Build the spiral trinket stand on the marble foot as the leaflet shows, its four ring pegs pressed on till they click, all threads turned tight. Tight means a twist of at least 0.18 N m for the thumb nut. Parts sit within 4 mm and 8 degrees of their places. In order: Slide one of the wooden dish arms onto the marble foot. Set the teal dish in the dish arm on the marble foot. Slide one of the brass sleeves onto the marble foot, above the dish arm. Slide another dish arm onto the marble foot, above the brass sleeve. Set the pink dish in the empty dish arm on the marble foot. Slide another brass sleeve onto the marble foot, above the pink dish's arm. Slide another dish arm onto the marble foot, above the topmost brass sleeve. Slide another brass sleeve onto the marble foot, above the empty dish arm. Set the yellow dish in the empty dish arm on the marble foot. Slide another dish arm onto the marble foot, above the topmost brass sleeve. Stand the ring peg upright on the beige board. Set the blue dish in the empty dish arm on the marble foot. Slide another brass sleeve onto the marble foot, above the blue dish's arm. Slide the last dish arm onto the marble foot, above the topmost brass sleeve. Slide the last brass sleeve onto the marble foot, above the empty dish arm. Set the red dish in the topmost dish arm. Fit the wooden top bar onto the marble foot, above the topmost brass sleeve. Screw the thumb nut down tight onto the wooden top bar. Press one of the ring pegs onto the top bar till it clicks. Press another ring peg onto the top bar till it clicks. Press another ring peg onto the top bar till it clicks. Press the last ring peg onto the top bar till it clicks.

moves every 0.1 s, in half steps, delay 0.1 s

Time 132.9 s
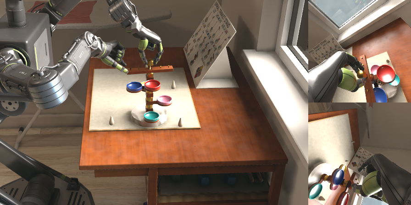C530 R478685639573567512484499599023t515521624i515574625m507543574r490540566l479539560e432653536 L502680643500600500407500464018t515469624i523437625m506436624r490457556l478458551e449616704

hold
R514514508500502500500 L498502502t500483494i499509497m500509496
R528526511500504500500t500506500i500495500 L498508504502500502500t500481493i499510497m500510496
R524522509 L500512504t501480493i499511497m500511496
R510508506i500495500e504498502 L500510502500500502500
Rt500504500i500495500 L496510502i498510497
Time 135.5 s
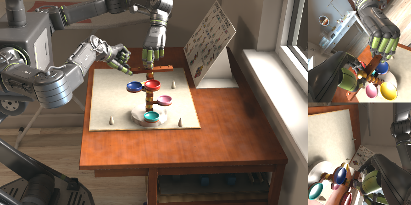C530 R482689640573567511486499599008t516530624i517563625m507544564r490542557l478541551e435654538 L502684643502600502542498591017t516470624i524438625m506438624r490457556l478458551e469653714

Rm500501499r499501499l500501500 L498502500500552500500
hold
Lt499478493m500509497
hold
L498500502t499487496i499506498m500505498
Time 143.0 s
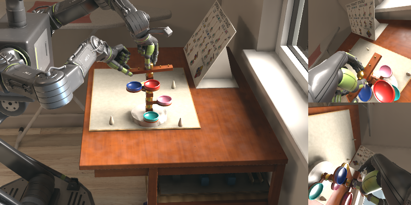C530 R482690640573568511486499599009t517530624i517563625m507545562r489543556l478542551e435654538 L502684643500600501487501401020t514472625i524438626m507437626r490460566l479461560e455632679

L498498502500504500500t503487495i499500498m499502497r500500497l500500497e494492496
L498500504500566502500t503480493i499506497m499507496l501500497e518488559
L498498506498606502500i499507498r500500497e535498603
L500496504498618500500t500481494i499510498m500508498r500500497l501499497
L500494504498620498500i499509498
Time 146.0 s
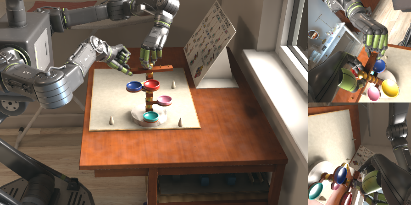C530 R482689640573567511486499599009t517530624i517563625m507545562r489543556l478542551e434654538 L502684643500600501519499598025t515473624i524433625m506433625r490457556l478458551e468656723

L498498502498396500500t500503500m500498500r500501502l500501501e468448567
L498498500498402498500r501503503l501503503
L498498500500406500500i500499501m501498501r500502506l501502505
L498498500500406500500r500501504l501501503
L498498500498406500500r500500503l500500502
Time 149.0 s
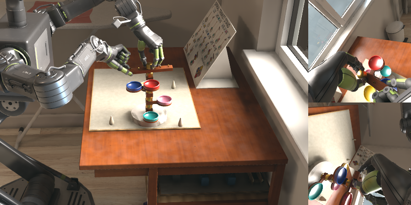C530 R482689640573568511486499599009t517530624i517563625m507545562r489543556l478542551e434654538 L502684643501600501427500568017t515470625i524438625m506438626r490459557l479460552e462644732

L498498502500594502500l500499499e514546506
L498498500500592502500
L498496500500592502500t499477492m500513494r500498499e521536465
L498498500500600502500
L498498500500606500500
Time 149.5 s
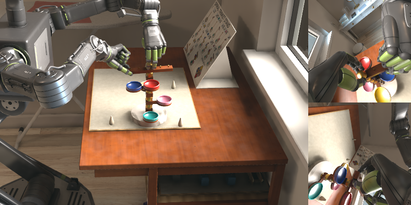C530 R482690640573567511486499599009t517530624i517563625m507545562r489543556l478542551e434654538 L502684643501600501494499600017t515470625i524438625m506438626r490458556l478459551e467655727

L498496500500612500500
L496496500502610502500e512494378
L496496500502572502500
hold
hold
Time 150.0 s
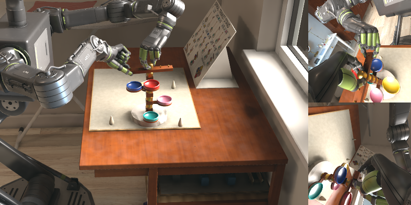C530 R482689640573567511486499599009t517530624i517563625m507545562r489543556l478542551e435654538 L502684643500600500569500573017t515470625i524438625m506438626r490457556l478459551e470657706

hold
hold
L496496502500502500500
hold
Rt504522492
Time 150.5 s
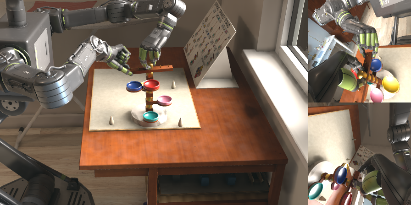C530 R482689640573567511486499599009t517530624i517563625m507545562r489543556l478542551e434654538 L502684643500600500570500572017t515470625i523438625m506438626r490457556l478459551e470657706

L496496500500498500500t499486496i499506498m500508497
L496494502500494498500t500498500i500501500m500501500
L498494502500476498500t500502500i500498500m500498500
L498494502502434500500t500503500i500496500m500496500
L498494504500400500500t501506499i500492499m500493499r500501501l500501501e485496607
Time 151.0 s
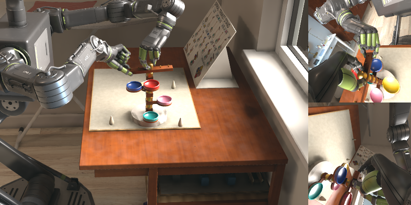C530 R482689640573567511486499599009t517530624i517563625m507545562r489543556l478542551e434654538 L502684643500600501559499581021t514473625i524437626m506436626r490457556l478459551e469657713

L498496504498390498500t501505499i500492499r500501502l501502503
L498498502498392498500t500503499i500495500r500502506l501502505e473466583
L498498500498398500500i500499501r500501504l500501503e470448559
L498498500498404500500t500499500r500501507l500500502
L498498500498406500500r500501505l500500502
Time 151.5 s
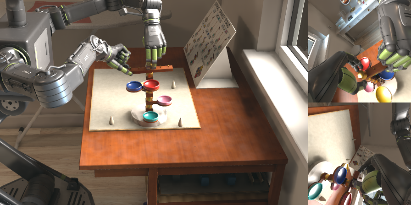C530 R482689640573567511486499599009t518530624i517563625m507545562r489543556l478542551e434654538 L502684643501600501467499594033t515477624i524429625m506430625r490459561l478461555e462647733

L498498500498406500500e476434493
L496498500498404500500
L496498498500400500500r500500501l500500502
L498498498500394500500
L500498500500390500500e491450408
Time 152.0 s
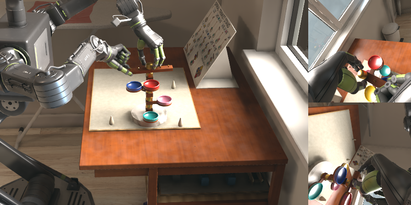C530 R482689640573567511486499599009t518530624i517563625m507545562r489543556l478542551e434654538 L502684643500600501406500534032t515476624i524430626m506430625r490460566l478461558e458631724

L500496500500384500500l501500501
L498496500500382500500
Rt502522492 L496498500500382500500e494494384
L496498500500382500500e505520392
L496496498500384500500t500496500i500506500m500505500e523562405
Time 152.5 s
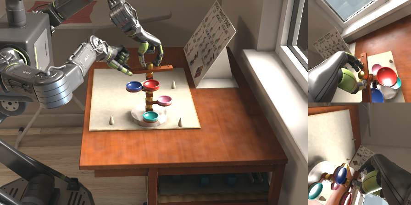C530 R482689640573568511486499599009t517530624i517563625m507545562r489543556l478542551e435654538 L502683643501600500424501434032t515476624i524430626m506430625r490460566l479461559e457627696

L496504502500392502500t500489500i500512500m500512500e507548410
L496508506500402502500t500489500i500507500e475508407
L496498502500430498500t500499500i500507499m500505499e468492425
L498496500500464498500t502496499e481500457
L498500504500522502500t502488496i499508497m500505497r500500498l500500499e500492516
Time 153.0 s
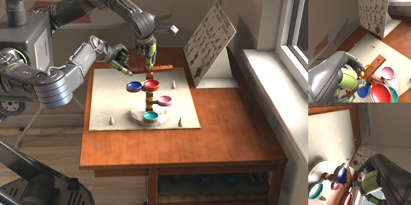C530 R482689640573567511486499599009t517530624i517563625m507545562r489543556l478542551e435654538 L502684643501600501497501400020t514473625i524438626m506438626r490460566l479461559e454632676

L498500504500580502500t503479493i498511496m500509496r500500497l500500497e524492575
L498498502498612500500t502483495i498509497m500507497e535500609
L500496502498618500500t502482494i498510497r500500497
L498496502498618500500t502480494i498511497m500507497r500500497l501499498
L498496500500618500500t503477492i498512496m500508496l501499498
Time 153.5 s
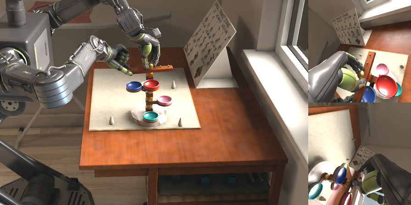C530 R482689640573567511486499599009t517530624i517563625m507545562r489543556l478542551e435654538 L502684643500600501426500432017t515471624i524439626m506439625r490460563l479461556e459630701

L498496500500618500500r500500497l501499498
L498496500500618500500i497513495r500500497l500500498
L496496502500614500500l500500498
L496496502500610500500r500499497l500500498
L496496502500604502500
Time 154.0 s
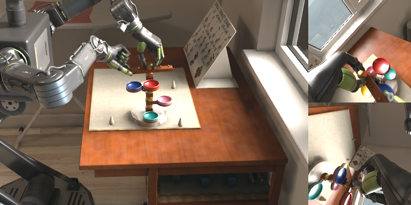C530 R482689640573568511486499599009t517530624i517563625m507545562r489543556l478542551e434654538 L502684643501600501405500532017t516470624i524438626m506439625r490460559l479460553e461639728

L496496502500598502500t501479493l500499499e507552540
L496496500500596502500
L496496500500594502500r499499499l500499499e514544500
L498496502500592502500
L498496502500594502500
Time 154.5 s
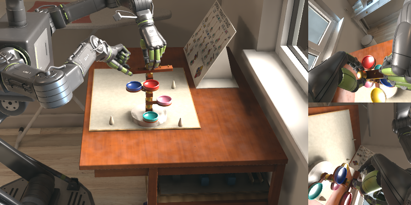C530 R482689640573567511486499599009t517530624i517563625m507545562r489543556l478542551e434654538 L502684643501600501466499594017t515470624i524438626m506439625r490458557l479459551e464652732

L496496502500602502500e526532435
L496496502500608502500
L498496502502614500500
L496496502500600500500t500484495i498512496m499507497r500498499
L496496502500556500500t500485495
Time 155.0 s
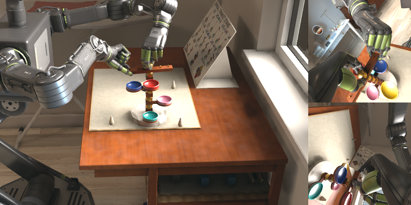C530 R482689640573567511486499599009t517530624i517563625m507545562r489543556l478542551e434654538 L502685643500600501557499582017t515470624i524438626m506439625r490458556l478459551e470658709

L496496502500518500500t500486496i499511497m500506498
hold
hold
L496494502502496500500t501491498i499506498m500504499
L496494502502486498500t501498500i499500500m499501500e497492520
